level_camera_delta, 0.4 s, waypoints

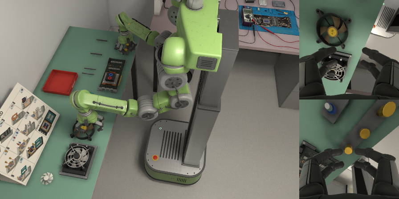R -154 1266 1299, 4 100 -6, 85 0 53, 25, tips 18 -21 131, 18 20 131, -18 20 130, -18 -21 131. L -301 1180 660, 0 100 0, 100 0 6, 61, tips 18 38 141, 18 -38 140, -18 -39 140, -18 39 140. Base. Camera 1295, 0 82 58, 100 0 0

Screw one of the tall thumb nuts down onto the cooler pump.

R499501499500500500487t500507500i500493500m500493500r500507500 L500500500500500500501t500500500i500500500m500500500r500500500 B500500500
